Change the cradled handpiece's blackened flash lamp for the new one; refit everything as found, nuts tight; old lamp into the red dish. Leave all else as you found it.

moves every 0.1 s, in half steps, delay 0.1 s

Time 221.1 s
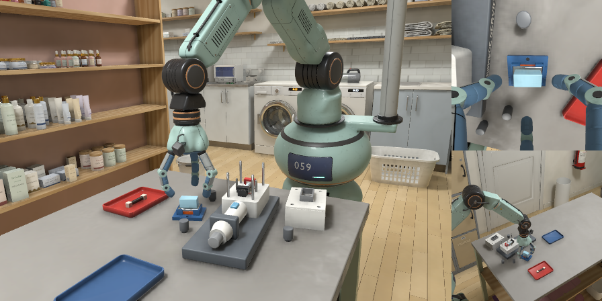C515 R478571438500600500419500559075t500455647i540523647m460523647e525452483

R498538499
R500522500
hold
hold
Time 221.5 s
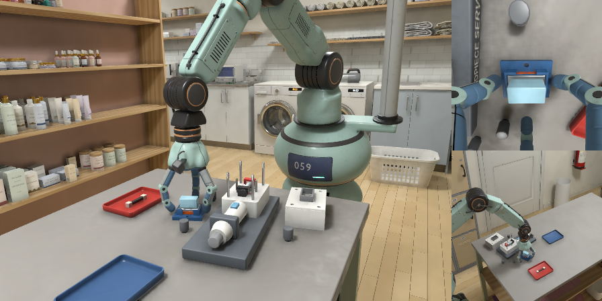C515 R477581438499600500420499560075t500455647i540523647m460523647e523457481

Rt500506500i495497500m505497500
Rt500512500i490494500m510494500
Rt500513500i490494500m510494500
Rt500502500i496498500m504498500
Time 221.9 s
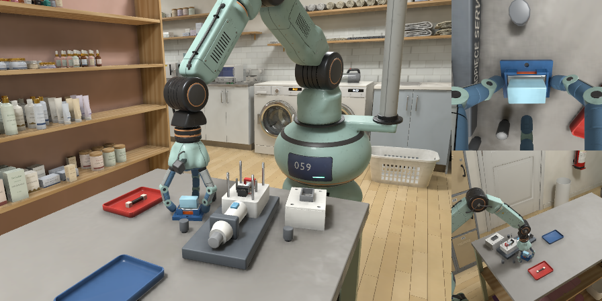C515 R477581438499600500420499560066t500460647i536521647m464521647e523457481

Rt500502499i496497499m503499499
Rt500506497i491493496m507496497
R500502500t500511496i487491495m511494496
Ri489491496m509495497
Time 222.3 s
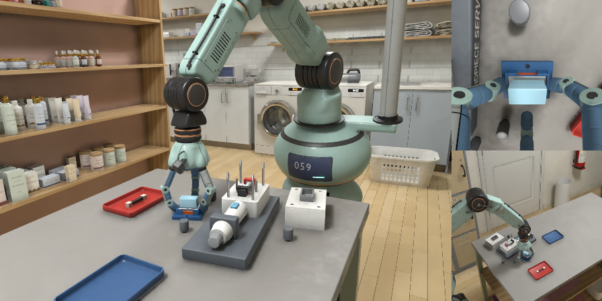C515 R477581438499600500420499560056t500463647i532520647m471517646e523457481

Rt500513497i488488496m508495498
Ri490486496m504497499
hold
R500496500i490485496
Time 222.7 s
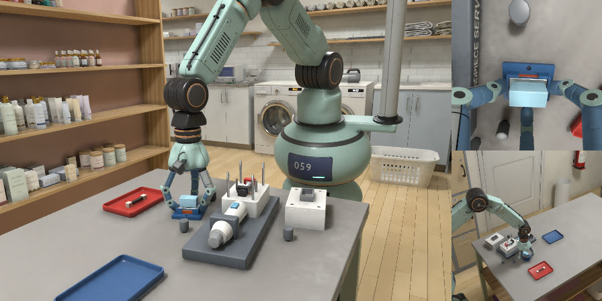C515 R477581438499600500420499560047t500465646i529522646m481511643e523457481

R500478500500496500500
R502454501500486500500
R509424500500456500500
R520402496500426500500i490484496
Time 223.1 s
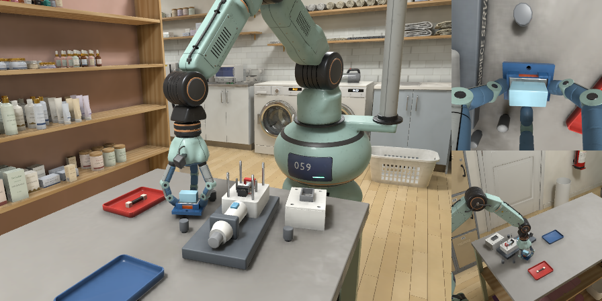C515 R477578438500600500419499558046t500465646i530521646m482510642e524454482

R542398491501408498500
R562404486501404498500
R580420481500404500500
R590438479500408500500
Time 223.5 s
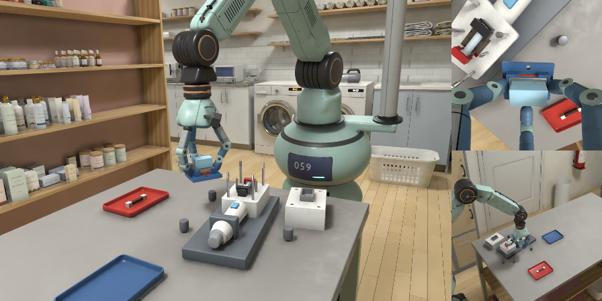C515 R486555436500600500400500497046t500465646i531521646m482510642e535441488

R582466482501424498500
R564492487499442497500
R540522491499458497500
R518544495500474500500i490484495
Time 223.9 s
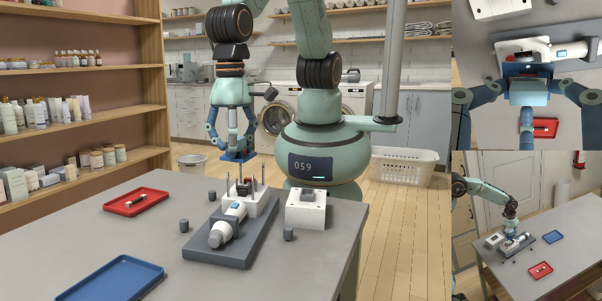C515 R503547433500600499419500442046t500465646i531521646m482510642e545434492

R505552498500486500500
R500542500
R500522500
R500508500
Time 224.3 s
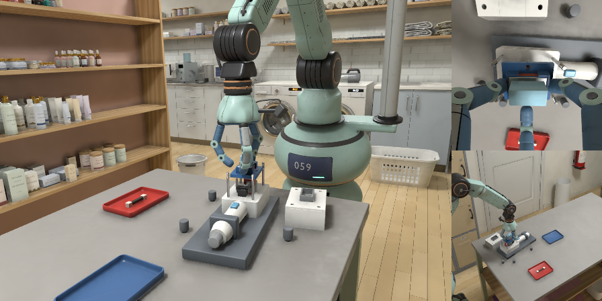C515 R506556432500600499427500432046t500465646i531520646m482510642e543437488

hold
hold
hold
R499502502500504500500
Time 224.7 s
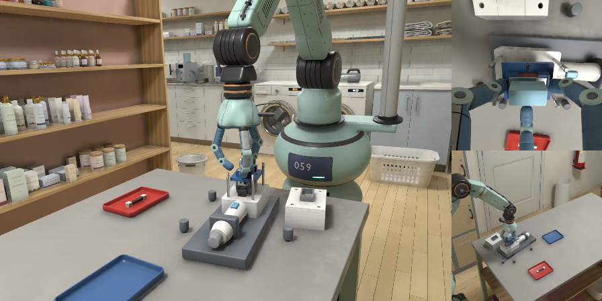C515 R506557432500600499427500432046t500465646i531520646m482510642e543438487

R501508503500508500500i490484496
R501510503
R500508500
R498508499
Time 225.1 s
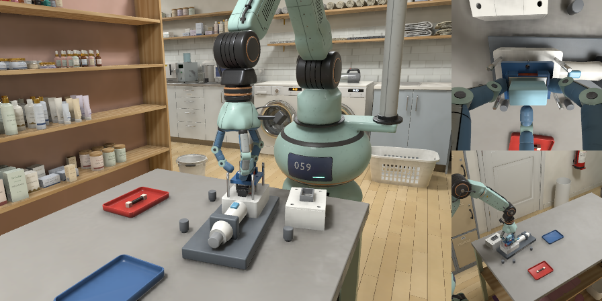C515 R506559432500600499425500434046t500465646i532520647m482510642e543438487

R500510500
R500510500
R500508500
hold
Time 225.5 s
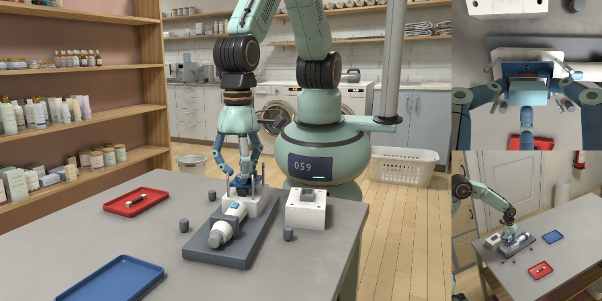C515 R505561432500600499425500434046t500465646i532520647m482510642e542439486

hold
R500500500
hold
hold
hold
R500500500
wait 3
Rt500508498i491490497
Rt500502499i498497499
Rt500499500i501501500m499501500
Rt500497500i503501500m497502500
Rt500495500i505502500m493504501
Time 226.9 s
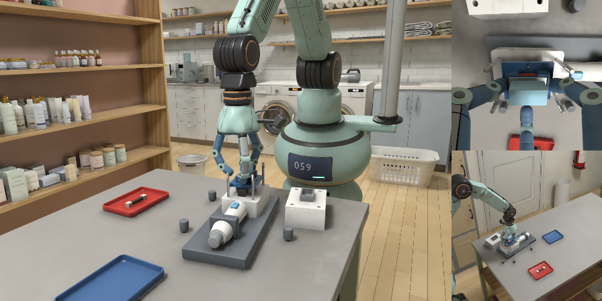C515 R505561432500600499425500434048t500464646i533521647m482510642e542439486

Rt500489500i509504500m484509503
Rt500493500i507503500m484509503
Ri502500500m487508503
hold
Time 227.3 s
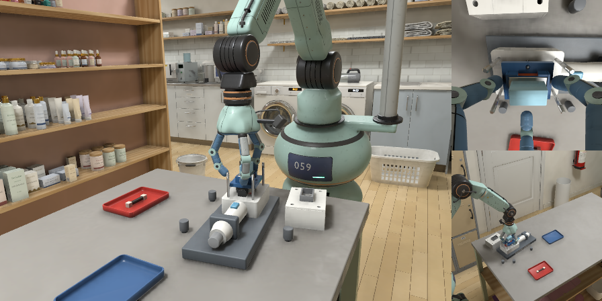C515 R505561432500600499425500434069t500455646i540524647m469518645e542439486

Rt500501500m496502501
Rm498501500
hold
hold
R500482500
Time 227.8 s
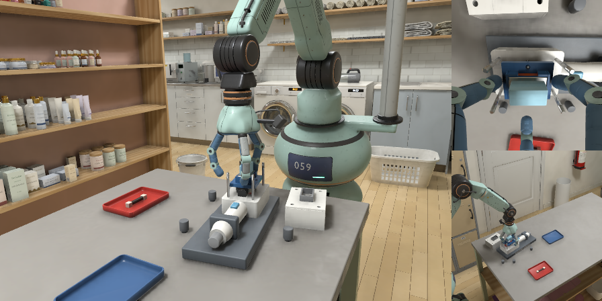C515 R505561432500600499425500434074t500455646i539523647m461522646e542439486

R502462501t500506500i495497500m505497500
R502446501500498500500t500512500i490494500m510494500
R507438499500494500500t500502500i499499500m501499500
R528448498500488500500t500505499i493496499m507496499
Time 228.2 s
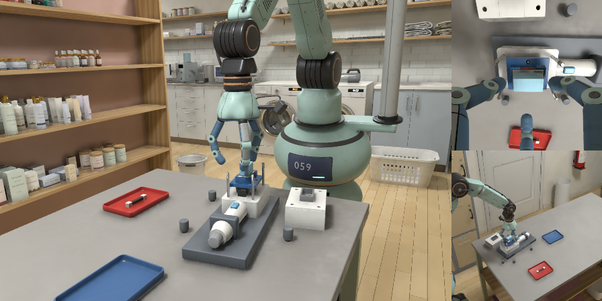C515 R506552432500600499425500433060t500463647i534520647m467519647e544436489

R553468497500480500500t500504500i496497500m504498500
R581492493500472500500t500506499i493496499m506497499
R601510489502466501500t500510498i489493497m511494497
R608524488503462499500t500502500i497498500m503498500
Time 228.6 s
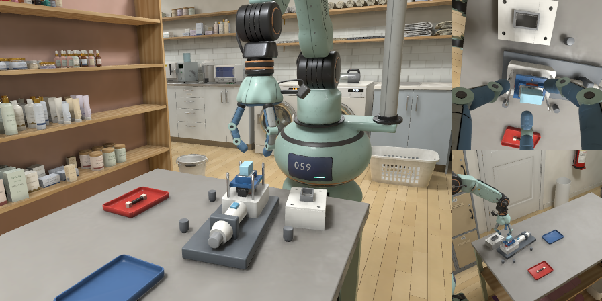C515 R520546431500600499438499421050t500467646i528516646m471516646e551431494

R603538490501462498500t500506499i493496498m507496498
R583552494500466500500t500496502i505503502m495503502
R560562496500470500500
R533556496501478498500
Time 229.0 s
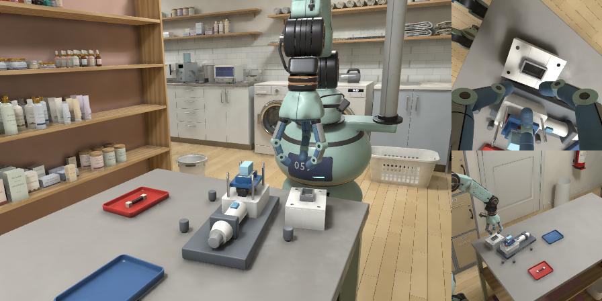C515 R540556430499600500462500408042t500470646i525514646m475514645e557431491

R512542497501486498500t500498500
R503522499
R502506501500498500500
hold
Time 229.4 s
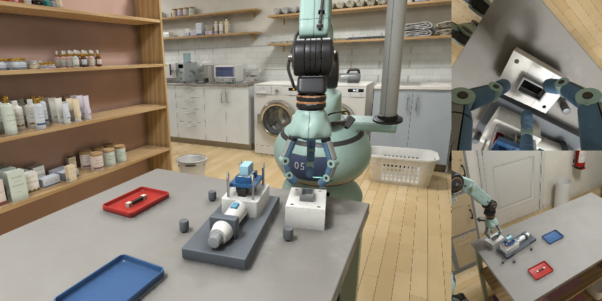C515 R543563429500600501470501405050t500467647i529516647m471517647e557435485

hold
R498516499
R498532499
R498536499
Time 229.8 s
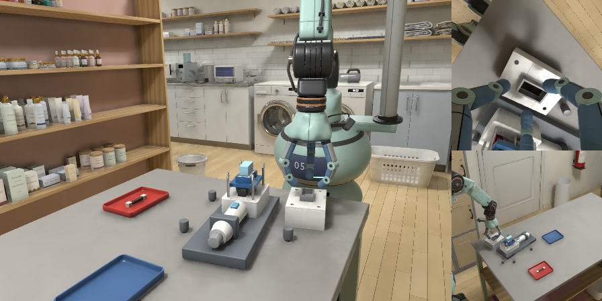C515 R543566429500600501470501404050t500467647i529516647m471517647e557435484

R500528500
R500514500
R500504500
hold
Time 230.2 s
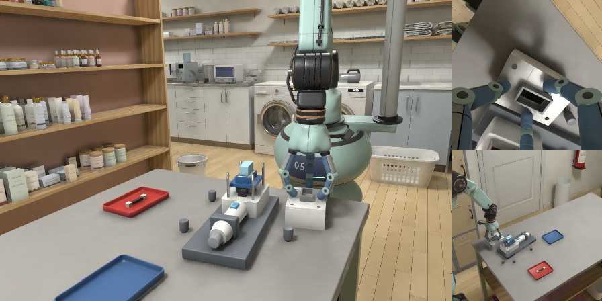C515 R543570429500600501470501404050t500467647i529516647m471517647e556438481

Rt500512500i489494500m510494500
hold
Rt500509500i492496500m508496500
Rt500506497i491495496m509495496
Rt500512494i482490490m518490491
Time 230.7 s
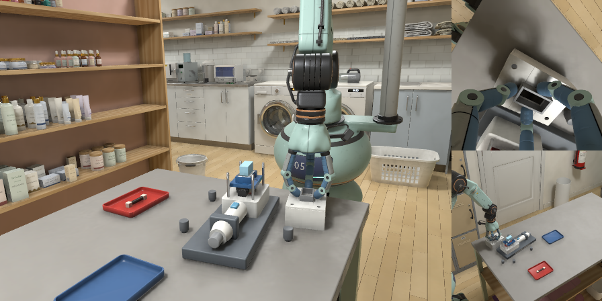C515 R543571429500600501470501404031t500478647i521512647m479512647e556438481

Rt500520489i473485482m527485483
Rt500520490i472485482m528485482
hold
hold
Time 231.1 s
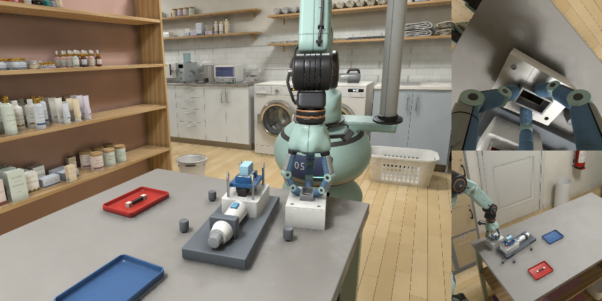C515 R543571429500600501470501404025t500481645i519510645m481510645e556438480

R500480500
R499456502
R495430502
R488410501498502499500
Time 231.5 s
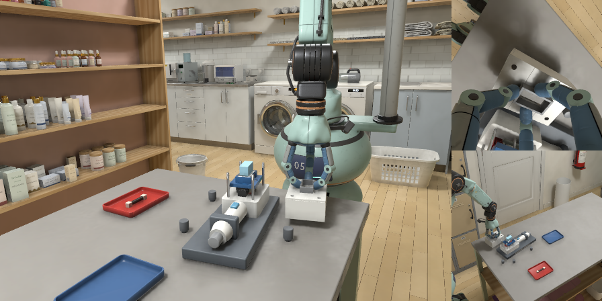C515 R543564429500600501470500404025t500481645i519510645m481510645e556436483

R476398504
R459400507500502500500
R436412509502504501500
R420428510502504501500
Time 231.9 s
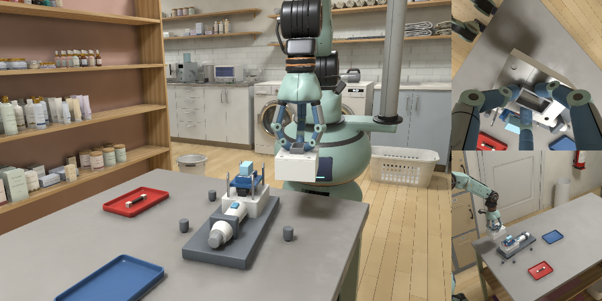C515 R536542430500600499469499405025t500481645i519510645m481510645e558428496

R410450512
R407466513502502501500
R422490509t500518491i472487483m528487483
R442508505500502500500
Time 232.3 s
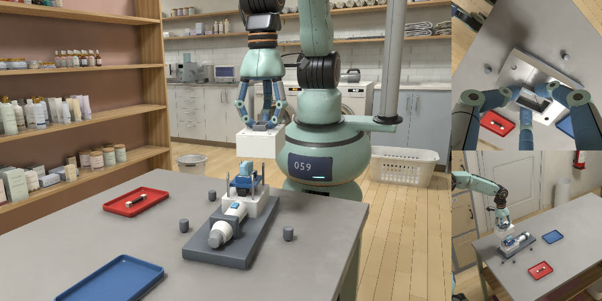C515 R516532433500600500467500406025t500481645i519510645m481510645e554427499

R470524503
R488528501499502502500
R497520501
hold
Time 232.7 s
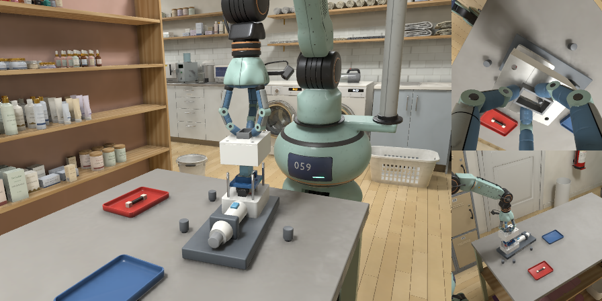C515 R510537433501600500466500406025t500481644i518510645m481510646e550430497

hold
hold
R500512500499496502500
R500528500498494504500
R502542501498496504500
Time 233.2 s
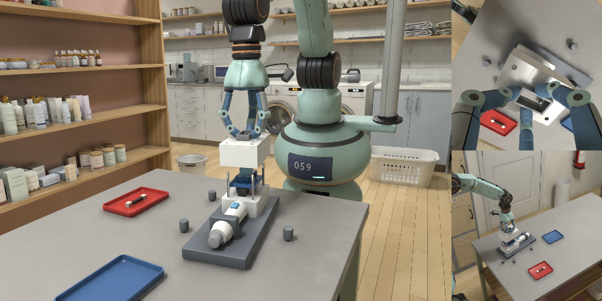C515 R510539433500600500467499406025t500481644i518510645m481510646e550430496

R502548501496496503500
R500542500
R500530500i472487483m529487482
R500514500
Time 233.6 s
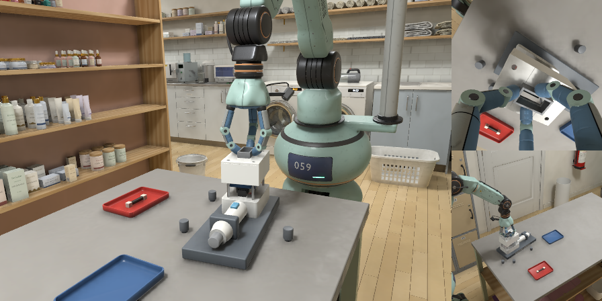C515 R510548433498600498470497405025t500481644i518510645m481510646e548432493

R500504500
hold
hold
R502500501499502506500
R507502504498504517500
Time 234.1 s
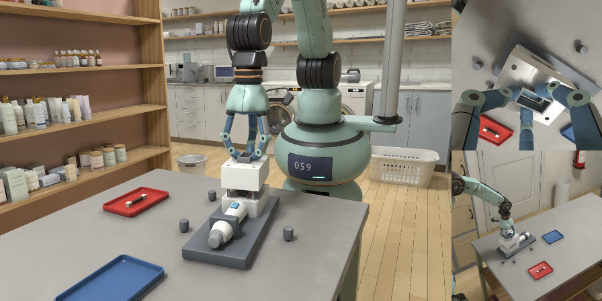C515 R510550433498600498470497405025t500482644i519510646m481511646e548433492

R507502504498504519500
R506502501499502511500
R501502498500500504500
R496502498499500502500
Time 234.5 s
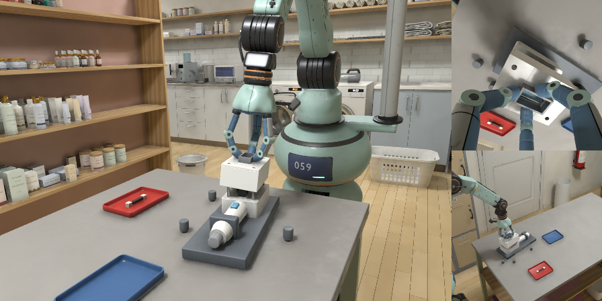C515 R511551434487599497468493406025t500482644i519510646m481511646e551431493

R495502497499500497500
R496502500502500492500
R497502501502500487500
R498504499500500487500
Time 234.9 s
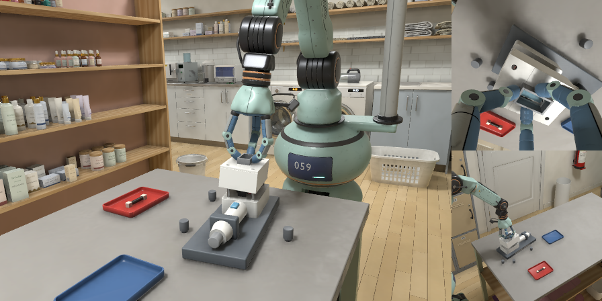C515 R510551433489599497468494406025t500482644i519510646m481511646e550432493

R498506499501500489500i471488483m529487482
R500506500501502494500
R500506500
R500506500501502498500
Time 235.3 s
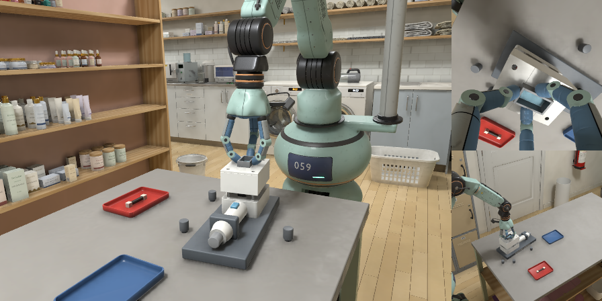C515 R510553433497600498467497406025t500482644i519511646m481511646e548433491

R500508500501502498500
R500508500
R500508500
R500510500
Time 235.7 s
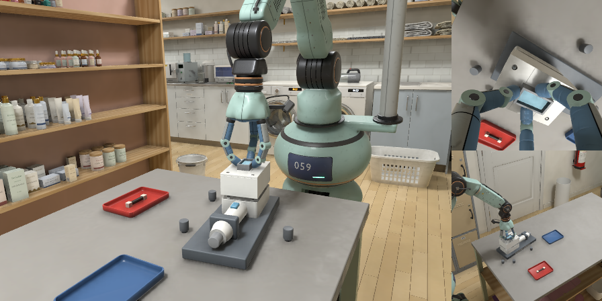C515 R510554433498600498466498406025t500482644i519511646m481511646e547434490

R500510500
R500508500t500516492m530488481
R500506500
hold
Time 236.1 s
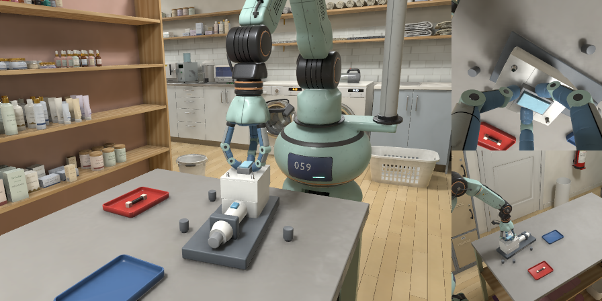C515 R510556433498600498466497406025t500482644i519511646m481511646e546435490

R500500500
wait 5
Rt500515492i472487483m528487482
Rt500507497i485494494m515494493
Rt500499500i500500501m500500501
Rt500498500i502501500m498501500
Rt500496500i504502500m497502500
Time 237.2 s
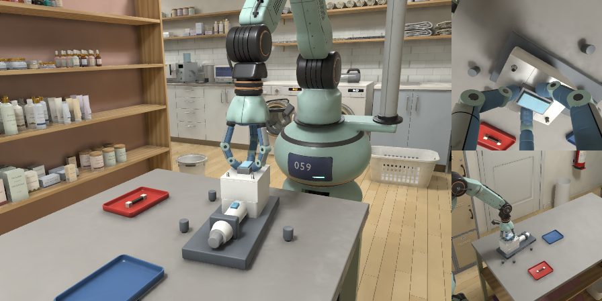C515 R510556433498600498466497406028t500480645i520511646m479511646e546435490

Rt500490501i508505500m493505500
Rt500489501i509506500m491506500
Rt500491501i510506500m494504500
Rt500493501i508505500m498501500
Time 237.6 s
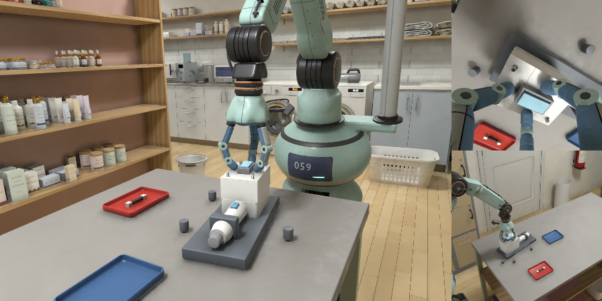C515 R510556433498600498466497406042t500473645i525514646m474515646e546435490

Rt500494501i503502500
Rt500494502i499499501
R499488502i497498501
R501466503i500500501
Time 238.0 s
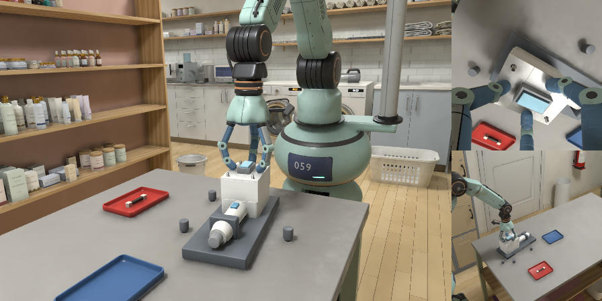C515 R510556433498600498466498406052t500466646i531518646m472517646e546435490

R495454506500490500500t500510500i490495500m504498500
R484456514500474500500t500512499i495497499
R464476533502456501500t500507499i495497499m504498500
R442502556504440500500t500504500i496497500m504498501
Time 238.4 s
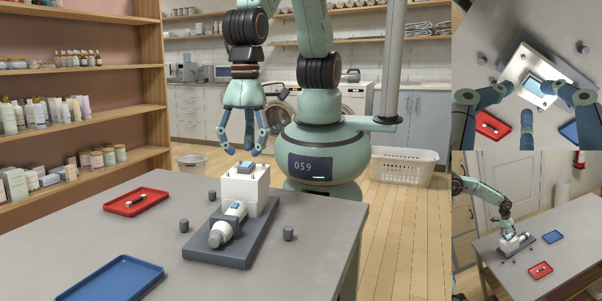C515 R508547435498600498479497402040t500474647i525514647m475515646e548432494

R432532567504430500500t500502500m504498500
R429558568503422499500t500501500i499499500m501499500
R442578554502422501500t500506498i494497497m507496497
R462592537502424501500t500501500i499500500m501499500
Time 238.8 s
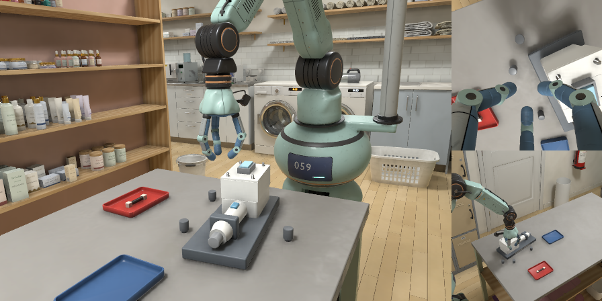C515 R495553448500600499525499403034t500476647i522512647m478513647e541433496

R480584519502438501500
R492562507502456501500
R497536501502474501500
Rt500499500
